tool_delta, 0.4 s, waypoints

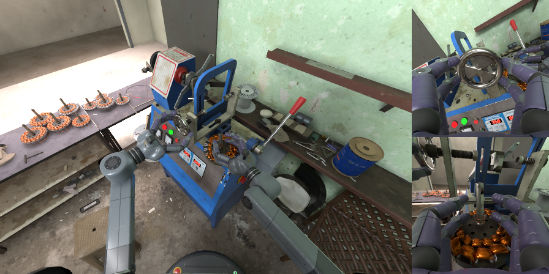R 70 594 482, -56 1 83, 83 -8 56, 46, tips 22 -33 176, 22 33 176, -22 33 176, -22 -33 176. L -98 488 474, 71 0 70, 62 47 -63, 85, tips 23 52 176, 22 -53 176, -22 -51 176, -22 50 176. Camera 684, 0 76 65, 100 0 0

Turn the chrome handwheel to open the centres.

R500500500501501499501t500500500i500500501m500500501r500500501 L500501501500500476511t499506500i500494500m500493500r500507500
